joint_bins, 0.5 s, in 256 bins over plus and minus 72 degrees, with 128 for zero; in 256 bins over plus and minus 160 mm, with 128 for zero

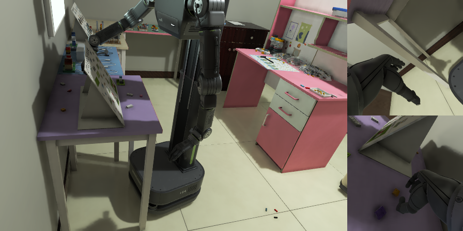R joints -1 57 -26 88 91 -43 -64, 399 -335 786, 0 1 -100, 57 82 1, 16, tips 14 19 91, 14 60 92, 5 37 62, -9 34 55, -18 33 50. L joints -2 19 -113 33 -61 -65 160, 116 246 540, 22 9 -97, -97 8 -21, 81, tips 13 10 103, 18 -89 104, 3 -90 105, -11 -90 102, -24 -88 86. Torso joints 814. Base. Camera 709 987 1361, -50 -70 -51, -85 51 13

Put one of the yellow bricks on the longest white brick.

126 126 127 127 125 131 128 52 128 128 128 128 128 128 128 128 128 128 128 128 128 128 128 128 128 128 128 128 128 128 255 128 128 128 128 128 128 128 128 128 128 128 128 128 128 128 128 128 128 128
